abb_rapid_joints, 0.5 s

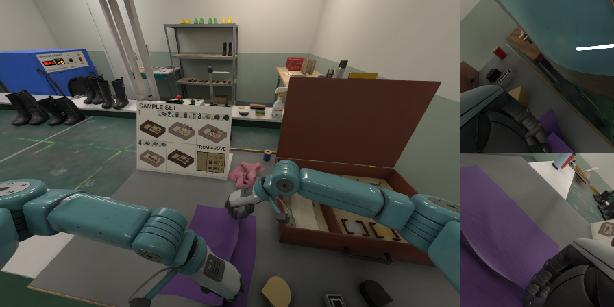R joints 72 35 -78 106 75 -55 -11, 444 -32 14, 1 1 -100, 21 98 1, 2, tips 16 44 121, 21 57 124, 4 64 124. L joints 81 36 -98 137 69 -51 -1, 250 18 25, 0 0 -100, 21 98 0, 0, tips 16 -43 122, 20 -57 125, 4 -57 125. Torso joints 291. Base. Head 0 37. Camera 161 0 489, 80 0 -60, 0 -100 0
T_ROB_R: MoveAbsJ [71.7,34.7,-78.2,106.2,74.6,-55.0,-10.8], vmax, fine, tool0;
T_ROB_R: g_MoveTo 2.1;
T_ROB_R: Set_thumb [15.9,43.5,121.4];
T_ROB_R: Set_index [20.6,57.1,124.3];
T_ROB_R: Set_middle [4.1,64.2,123.6];
T_ROB_L: MoveAbsJ [81.4,36.0,-97.8,136.6,68.5,-50.8,-0.5], vmax, fine, tool0;
T_ROB_L: g_MoveTo 0.0;
T_ROB_L: Set_thumb [15.9,-42.9,122.2];
T_ROB_L: Set_index [20.3,-57.2,124.9];
T_ROB_L: Set_middle [4.4,-57.1,124.9];
Set_torso [291.0];
Set_base [0.0,0.0,0.0];
Set_head [0.1,37.2];

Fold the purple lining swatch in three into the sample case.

T_ROB_R: MoveAbsJ [72.5,34.9,-77.6,106.7,75.3,-55.8,-10.5], vmax, fine, tool0;
T_ROB_R: g_MoveTo 0.0;
T_ROB_R: Set_thumb [16.4,49.6,119.5];
T_ROB_R: Set_index [20.9,50.3,122.4];
T_ROB_R: Set_middle [4.2,62.4,123.6];
T_ROB_L: MoveAbsJ [82.2,36.0,-97.1,137.0,69.6,-51.2,-0.2], vmax, fine, tool0;
T_ROB_L: Set_thumb [16.1,-50.3,119.6];
T_ROB_L: Set_index [20.0,-49.0,121.9];
T_ROB_L: Set_middle [4.7,-53.8,123.5];
Set_head [0.2,37.1];
